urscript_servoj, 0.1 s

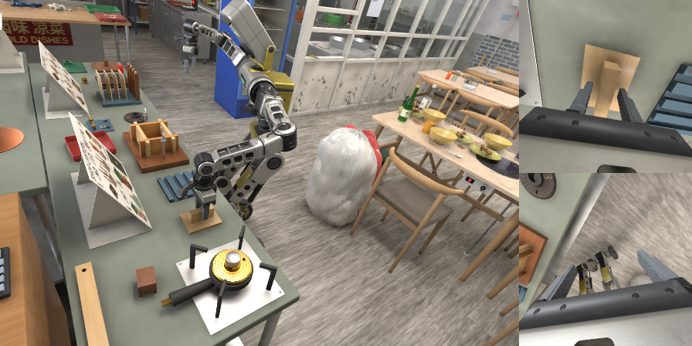R joints 121 73 -95 118 -70 107 -111, 340 -310 1075, 0 0 -100, -36 -93 0, 110. L joints 95 91 -111 84 -89 75 12, 336 577 847, 0 0 -100, 34 -94 -1, 46. Torso joints 384. Base. Camera 433 1355 1603, -28 -77 -58, -96 23 16
servoj([2.1163, 1.2717, -1.6608, 2.0592, -1.2169, 1.8675, -1.9371]) # right
rq_move(0) # right
servoj([1.6654, 1.5896, -1.9352, 1.4616, -1.5476, 1.3037, 0.2116]) # left
rq_move(148) # left
set_torso([0.384])
set_base([0.000, 0.000, 0.0000])

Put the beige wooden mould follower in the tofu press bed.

rq_move(241) # left
